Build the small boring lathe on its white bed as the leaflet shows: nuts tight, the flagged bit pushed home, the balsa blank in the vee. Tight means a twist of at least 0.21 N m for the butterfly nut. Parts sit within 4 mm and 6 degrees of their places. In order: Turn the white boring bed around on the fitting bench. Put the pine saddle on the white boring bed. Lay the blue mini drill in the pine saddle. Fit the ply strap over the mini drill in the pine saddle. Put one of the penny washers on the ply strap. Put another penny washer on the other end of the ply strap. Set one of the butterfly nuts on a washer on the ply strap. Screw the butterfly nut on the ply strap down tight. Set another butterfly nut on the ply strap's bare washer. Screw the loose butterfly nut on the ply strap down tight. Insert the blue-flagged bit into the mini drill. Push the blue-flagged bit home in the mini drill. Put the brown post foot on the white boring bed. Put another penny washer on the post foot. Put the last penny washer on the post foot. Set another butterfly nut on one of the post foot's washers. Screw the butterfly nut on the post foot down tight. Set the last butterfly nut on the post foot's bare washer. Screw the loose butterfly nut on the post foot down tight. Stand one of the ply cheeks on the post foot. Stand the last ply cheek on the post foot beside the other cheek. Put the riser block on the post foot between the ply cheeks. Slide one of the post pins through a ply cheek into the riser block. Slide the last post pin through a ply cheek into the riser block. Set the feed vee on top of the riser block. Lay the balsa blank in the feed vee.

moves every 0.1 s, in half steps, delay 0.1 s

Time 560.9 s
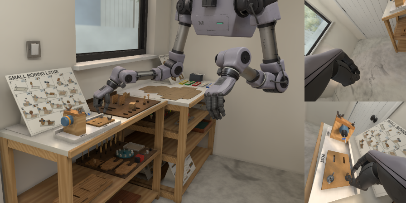C514 R437609604498600500416498445006t515532625i522561625m505543574r489540566l473538559e531553651 L560573484512599489585496552000t514459623i521449625m505450625r489449622l471448609e635551547

R496496496496378498500
R498496496496378498500
R498496496498378498500
R498496496498378498500
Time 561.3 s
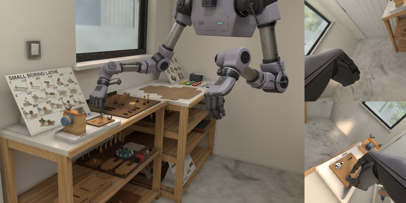C514 R436609604499600499488499401006t515532625i522561625m505543574r489540566l473538559e511546656 L560573484512599488585496552000t514459623i521449625m505450625r489449622l471448609e635551547

R500496494498386496500
R500496494500398496500
R504506494500432496500
R504518496500468498500
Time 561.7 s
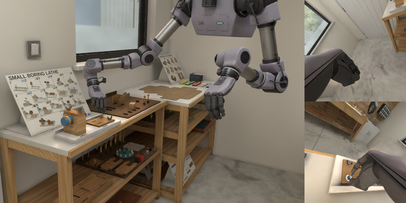C514 R436609603501600498556498417006t515532625i522561625m505543574r489540566l473538559e491535636 L559572484512599488585496552000t514459623i521449625m505450625r489449622l471448609e635551548

R504520502
hold
hold
hold
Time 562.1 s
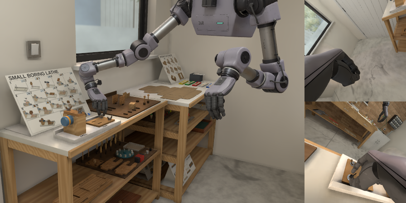C514 R436612603502600498573497432006t515532625i522561625m505543574r489540566l473538559e485528629 L560572484512599488585496552000t514459623i521449625m505450625r489449622l471448609e635551548

R498504502502534500500
R498508502502568500500
R504510506500586500500
R500504502498600500500
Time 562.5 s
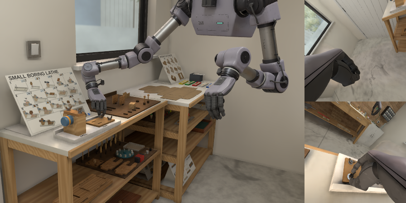C514 R436613603502600499556499417006t515532625i522562626m505543574r489540566l473538559e491535636 L560573484512599488585496552000t514459623i521449625m505450625r489449622l471448609e635551547

R502502502498614500500
R502502502498622502500
R502500502498620502500
R502500502498618502500i500499500
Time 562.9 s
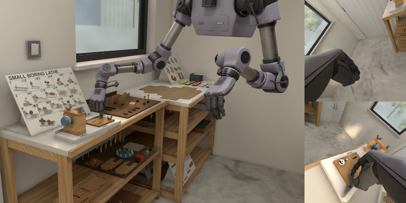C514 R436613604501600499492499400006t515531625i522562626m505543574r489540566l473538559e512546654 L560573484512599489585496552000t514459623i521449625m505450625r489449622l471448609e635551547

R502500502498618504500
R502498500500612504500
R502498500500610504500i500499500
R500500500502612504500
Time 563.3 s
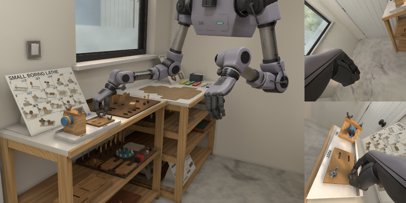C514 R437613604500600498414499448006t515532625i522562626m505543574r489540566l473538559e531553650 L560573484512599488585496552000t514459623i521449625m505450625r489449622l471448609e635551547

R502500500502616502500i500499500
R502500498502618502500
R502500500502618502500
R502500498504620502500
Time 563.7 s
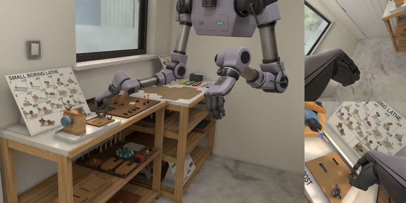C514 R437614604498600499404499528005t515532625i522561626m505543574r489540566l473538559e535554633 L560572484512599488585496552000t514459623i521449625m505450625r489449622l471448609e635551548

R502498498504618500500
R500492498502552500500
R498486502502458500500i500501500
R500484506502400500500
